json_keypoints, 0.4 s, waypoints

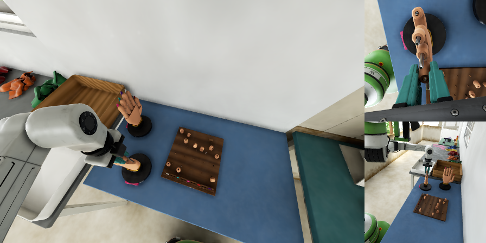R 582 430 1016, 0 -1 -100, 100 2 0, 18. Base. Head 10 59. Camera 509 207 1439, 51 9 -86, 17 -99 0
{"arm": {"points": [582.2, 431.9, 1136.4, 563.1, 430.0, 1016.5, 600.7, 430.8, 1016.4]}, "base": [0.0, 0.0, 0.000], "head": [0.173, 1.029]}

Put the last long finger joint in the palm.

{"arm": {"points": [582.3, 430.7, 1110.7, 567.4, 429.9, 990.7, 597.0, 430.4, 990.7]}, "base": [0.2, 0.1, 0.000], "head": [0.158, 1.020]}
